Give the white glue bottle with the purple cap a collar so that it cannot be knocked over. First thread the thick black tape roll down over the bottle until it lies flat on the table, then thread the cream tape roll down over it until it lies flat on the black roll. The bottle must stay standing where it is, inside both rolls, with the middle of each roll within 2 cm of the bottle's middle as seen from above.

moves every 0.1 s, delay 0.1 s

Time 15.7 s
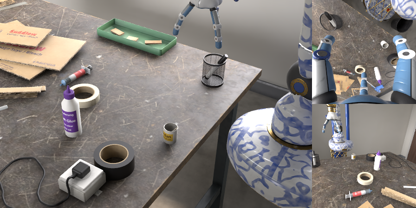C536 R544653547500600499446499416142t500418647i571541647m429541647e599569492

hold
R496503496500501501500
R490509489499503501500
R483516480499506502500
R476523472498509503500
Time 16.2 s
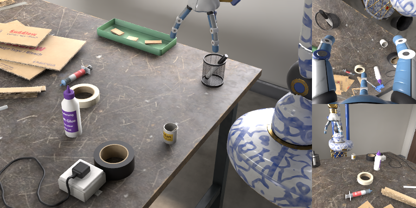C536 R539656542498600498442497419142t500418647i571541647m429541647e598569492

R471526467497511503500
R469528466497512504500
R468529465498511504500
R469528464498511504500
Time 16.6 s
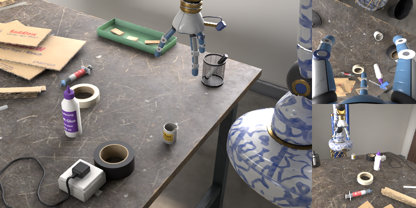C536 R527669528494600496429492430142t500418647i571541647m429541647e593570494

R469528464497511505500
R469528464497511505500
R469528464497511504500
R469529464497512504500
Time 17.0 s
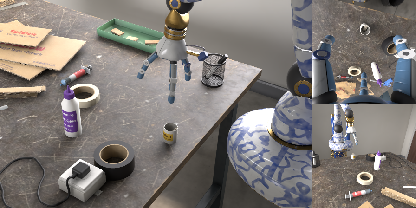C536 R514681512488599494419487443142t500418647i571541647m429541647e584572496

R469529464497512505500
R469529464497511505500
R469528464497511504500
R469527464497511504500
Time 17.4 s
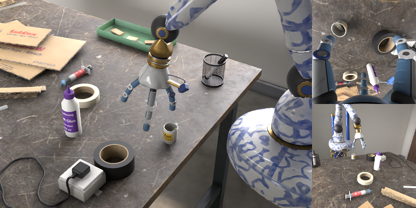C536 R500693496482598493411481459142t500418647i571541647m429541647e571577496

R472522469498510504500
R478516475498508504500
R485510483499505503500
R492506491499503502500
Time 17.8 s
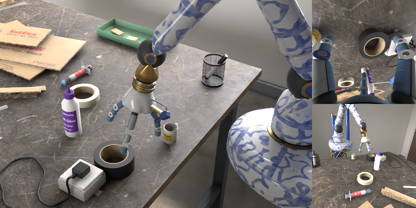C536 R491701485477597493408476470142t500418647i571541647m429541647e561581492

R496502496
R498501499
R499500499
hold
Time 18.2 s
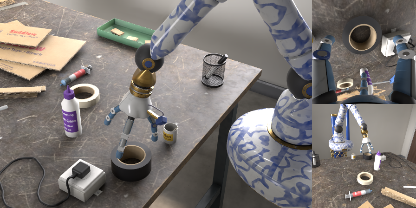C536 R490702484476597493407475471142t500418647i571541647m429541647e560582491

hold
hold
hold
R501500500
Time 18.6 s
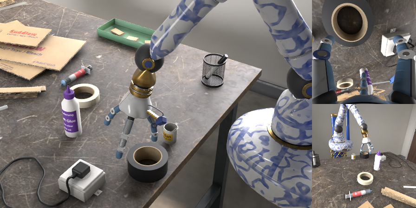C536 R490702484476597492408475471142t500418647i571541647m429541647e560582491

R508498500500497500500
R517495500500494500500
R529492500500490500500
R537490499500487500500
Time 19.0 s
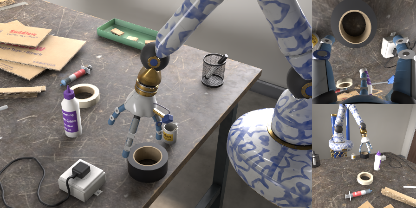C536 R497700484477597491410475463142t500418647i571541647m429541647e566579493

R539492498500486500500
R535496498500487499500
R525502499500490499500
R515507500500493499500
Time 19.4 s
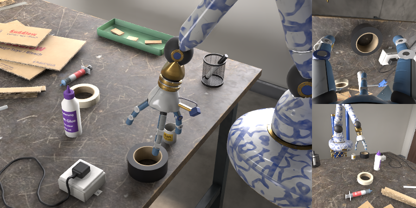C536 R510698483478597487418475449142t500418647i571541647m429541647e575575495

R507507500
R503504500500498499500
R502502500
hold
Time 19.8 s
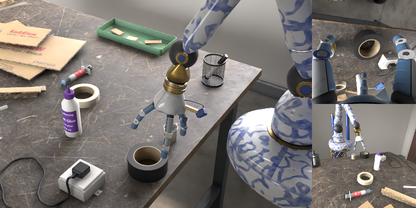C536 R513700483480597486421475444142t500418647i571541647m429541647e575575496

R500501500
hold
hold
hold
R500510501
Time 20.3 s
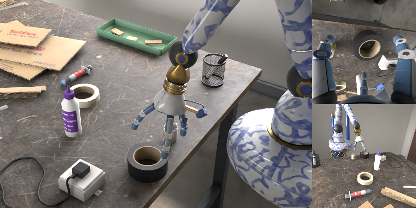C536 R513701484480597486421476444142t500418647i571541647m429541647e575575496

R500521502
R499530502
R500532501499500501500
R500527501
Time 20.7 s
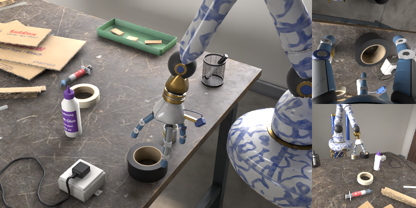C536 R513712484480597486421475444142t500418647i571541647m429541647e565581500

R500519501
R500512500
R500507500
R500505500
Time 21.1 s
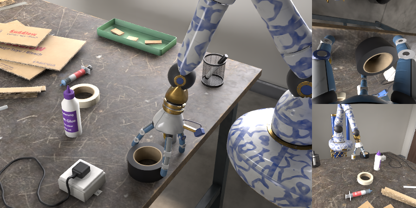C536 R513717484480597486420476444142t500418647i571541647m429541647e560584501

hold
hold
hold
R500500500t500505500i496498500m504498500
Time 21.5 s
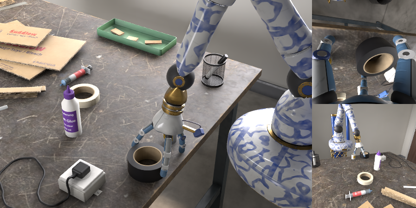C536 R513718484481597487420477444142t500419647i571541647m429541647e559584500

R500497500
R500496500498500503500i496498500m504498500
Rt500503500i497498500m503498500
R500499500499500502500t500503500i496498500m504498500
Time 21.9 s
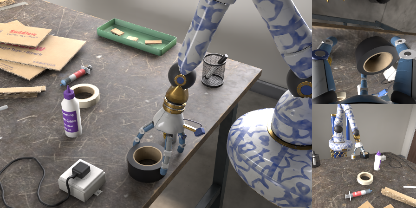C536 R513717484479597485421474445136t500424647i566538647m434538647e561583502

R500500500499500502500t500503500i497498500m503498500
Rt500503500i497498500m503498500
R499500499499500501500t500503500i497498500m499501500
R499500499499500501500i501501500
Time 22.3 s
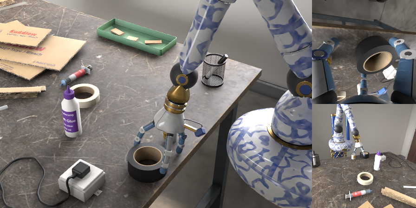C536 R513717484477596484421472445129t500428647i563536647m436536647e561583504

R499500499499499501500t500503500i501501500
R499500499499500502500
R499500500499500502500t500503500
R499500500499500501500
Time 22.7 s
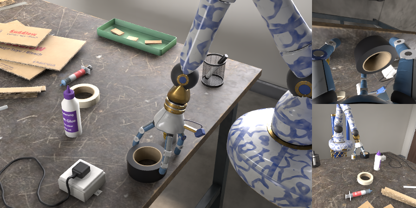C536 R512717484475595483422470445129t500431647i564536647m435538647e561584506

R499500499499500501500
R499500499499500501500t500501500
R499500499499500502500
R499500499498500502500t500501500
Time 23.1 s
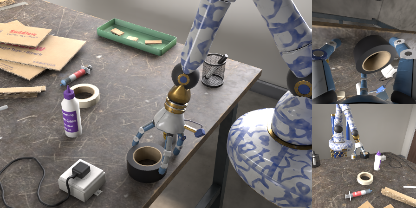C536 R512717484474595482422468446129t500432647i564536647m435538647e562584507

R499500499498500502500
R498501499498500502500t500501501i495498501m505497501
R498501499499500503500t500509502i484491503m516491504
R498502499498500503500t500520502i471484502m529484503
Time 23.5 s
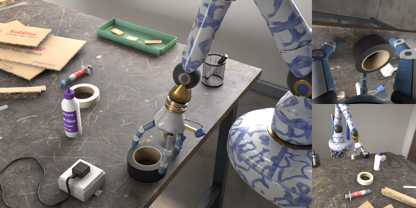C536 R512716483472594481423466446126t500432647i562535647m436535647e562584510

R498502499498500503500t500527500i464480500m537480501
R499502500498500503500t500519499
R500502499498500502500
R500502500498500502500t500502500
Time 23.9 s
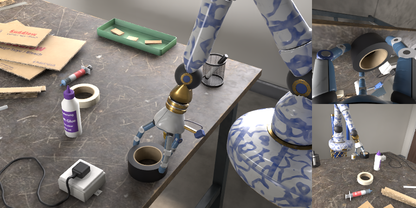C536 R511716483468592478425461447102t500458647i561527648m437528648e563586514

R500502500498500502500i464488499
R500502500498500502500
R500502500499500502500
R500502500499500502500
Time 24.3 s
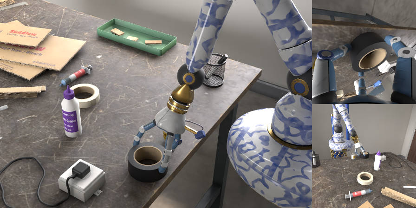C536 R510716483465590476426457448102t500458648i561525648m437526648e563587518

R500501500498500502500i465490500m536490500
R500494499498502501500
R500483499499504500500t500502500i465491500
R498468500500507500500i465494500
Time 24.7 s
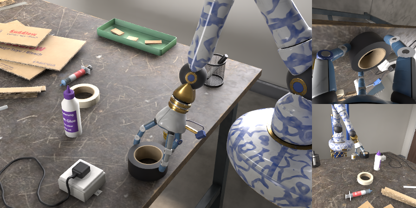C536 R510713482463589475425455451102t500456648i561523648m437525648e567586519

R495456503501511500500
R487452507500513500500m535492500
R479453512500513499500
R472457517500513499500
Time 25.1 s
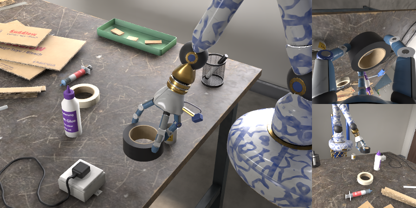C536 R505694485460590483417456465102t500456648i561523648m437525648e581575505

R468459519500514500500
R466461521500514500500
R466463522501513499500
R463467523501514500500
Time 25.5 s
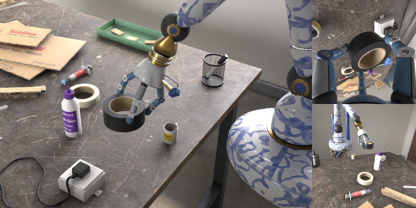C536 R490677494458590491411457483102t500456648i561523648m437525648e582573498

R460472524500514500500
R457480526500514500500
R455488528501514500500
R455494527501514501500
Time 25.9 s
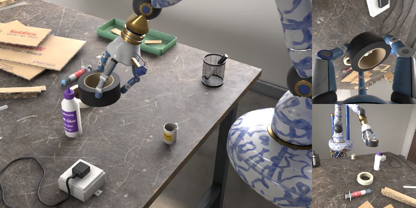C536 R472668505459591500409459502102t500456648i561523648m437525648e571577500

R458498526501513501500
R466500521501510501500m535491500
R475500515501507501500i465495499
R485500510500504501500
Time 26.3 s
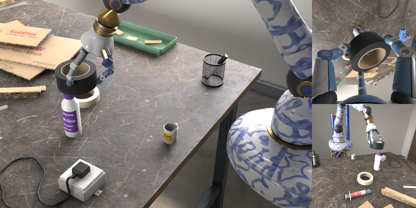C536 R457668514460591507410459515102t500456648i561523648m437524648e558585502

R492500505500502501500
R496499503
R498499501501501501500
hold
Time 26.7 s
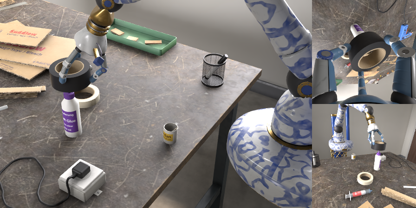C536 R454668516460591508411459518102t500456648i561523648m437524648e556586502

hold
hold
R499509499500500502500
R497520499500500503500
R496532499501499504500m536492500
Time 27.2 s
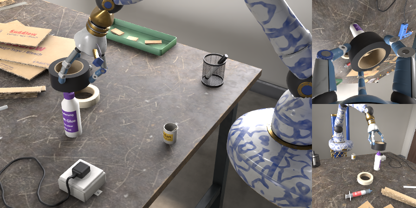C536 R453671516458590508411457518102t500456648i561523648m437524648e555587502

R496539498501499505500
R497545499
R499547500
R500548499
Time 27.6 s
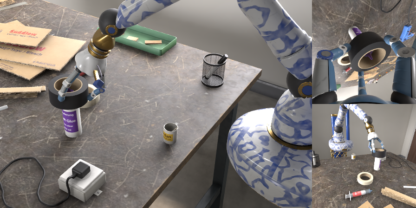C536 R452686515454588509413453517102t500456648i561523648m437524648e551591503

R501547500
R501542500
R501536500
R501527500
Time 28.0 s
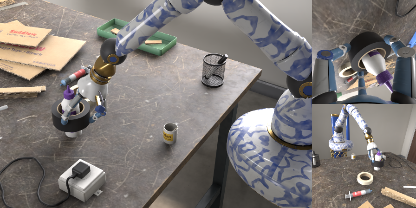C536 R451708515454588509413453517102t500456648i561523648m437524648e541601503

R501519500
R500512499
R500508500
R501504500
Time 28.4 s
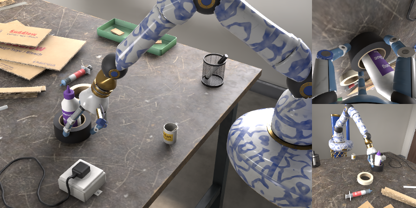C536 R451716515454588509413453517102t500456648i561523648m437524648e538605503

hold
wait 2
R500503501t500501500i484494501m517494502
Rt500499500i500500501m500500501
R501502500i501500500m499501500
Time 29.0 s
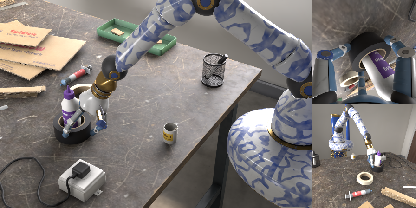C536 R451716515454588509413453517103t500456648i561524648m436525648e538605503

R502501500t500498500i501501500m499501500
R502499500t500497500i501501500m499501500
R502496500t500497500i501501501m499501501
R503493500t500488499i507509500m495508500
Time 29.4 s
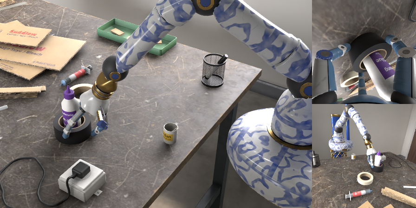C536 R452716515454588509413453517108t500454648i564526648m434527648e539604502

R505490499t500478499i507512499m495510499
R511485498t500472500i505511499m497510499
R517479497t500474499i502507499m499507499
R524470496t500485499i501504499
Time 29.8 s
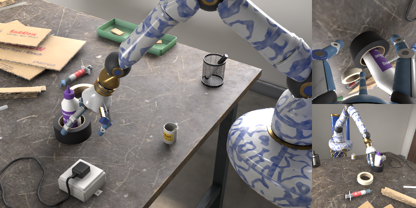C536 R456711515454588509414453517138t500428648i570538647m429537648e543598501

R528462496t500493499m500503499
R525455500499501498500
R518452507499502496500
R507451517498503494500t500501500
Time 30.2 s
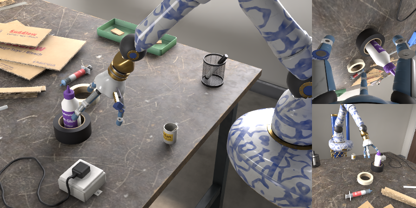C536 R466694514455589509413454518142t500417646i571540647m430541647e558585501

R498453525497504493500
R491461534497505492500
R488470542498505492500
R486483548498505492500
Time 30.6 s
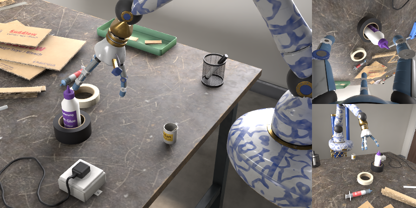C536 R465676526464593509410463525142t500418646i571540647m429541647e559586507

R486495551497505493500
R486509550497505493500
R487522546498506493500
R490536535498506493500
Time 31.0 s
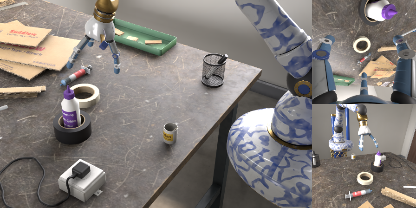C536 R459676547476597506409475533142t500418646i571540647m429541647e547601518

R493545523498505493500
R496550515499504493500
R497550510499504494500
R498540506499504496500
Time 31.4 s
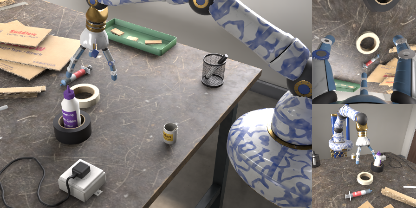C536 R456695556488599505409487539142t500418646i571540647m429541647e537621523

R498529504499503497500
R499517503
R499510502
R500504501
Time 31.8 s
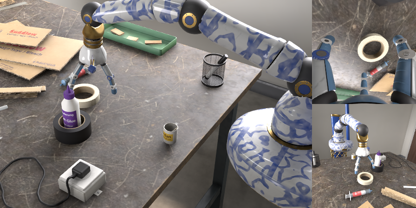C536 R456706558492600504410491543142t500418646i571540647m429541647e534629524

R500502500500501500500
hold
hold
hold
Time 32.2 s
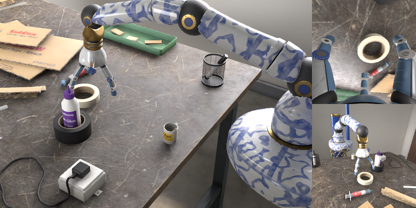C536 R456707558492600504410491544142t500418646i571540647m429541647e534629524

R499507500
R497516500500499500500
R497522500
R499524500
R500520500
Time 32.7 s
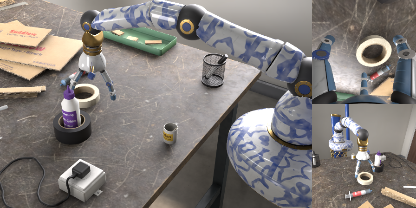C536 R455715558492600503410491543142t500418646i571540647m429541647e532635524

R500515500
R500509500
R500506500
hold
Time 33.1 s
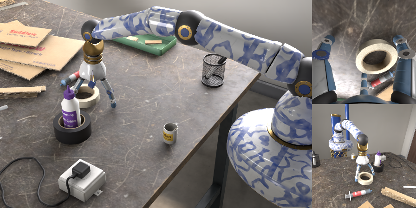C536 R455720558492600504410491543142t500418646i571540647m429541647e532637525

hold
R500499500t500504500i497499500m502498500
Rt500506500i496498500m504497500
R500498500i496498500m504497500
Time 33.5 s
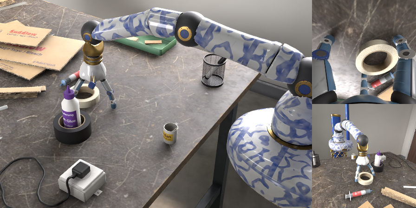C536 R455721558492600503410492543142t500420646i569540647m431540647e532638525

R500499500501500501500t500505500i496498500m504498500
Rt500504500i496498500m504498500
Ri496498500m504498500
R499500500t500503501i497498500m504498500
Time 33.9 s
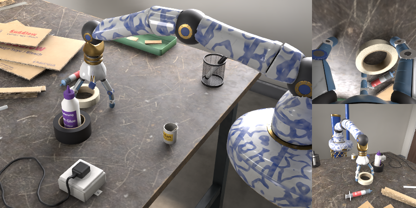C536 R455720558491600504410490543131t500426646i564537647m436537647e532636524

R499500501500500501500i497498500m504498500
R499500501t500503500i497498500m504498500
R499500501t500504500i501501500m499501500
R498500501501500501500t500505500m499501500
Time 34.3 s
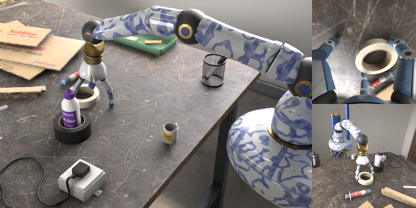C536 R454720558491600504410490543125t500428647i562535647m439534647e532637525

Rt500504500
Rt500504500
R499500501500500501500t500504500
R498500501501500502500
